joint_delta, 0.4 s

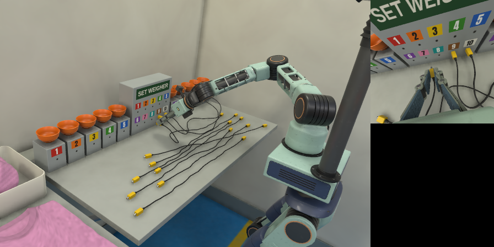R joints 53 81 74 116 -136 53 80, 659 26 899, 70 6 -71, 8 -100 -1, 13. Torso joints 385. Camera -142 1078 1518, 49 -76 -42, -81 -58 11

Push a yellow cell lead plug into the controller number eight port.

R482513484425503486494487
